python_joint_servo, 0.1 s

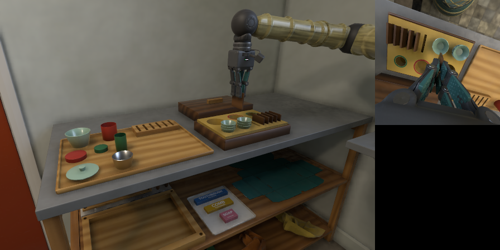R joints 121 85 68 127 97 95 -99, 530 -447 174, 1 0 -100, 64 77 1, 5. Torso joints 597. Camera 380 364 349, 38 -86 -36, -92 -40 -1
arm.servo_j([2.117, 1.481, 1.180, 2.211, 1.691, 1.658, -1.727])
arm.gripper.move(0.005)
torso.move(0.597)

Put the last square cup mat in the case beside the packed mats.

arm.servo_j([2.127, 1.592, 1.170, 2.284, 1.661, 1.695, -1.754])
arm.gripper.move(0.000)
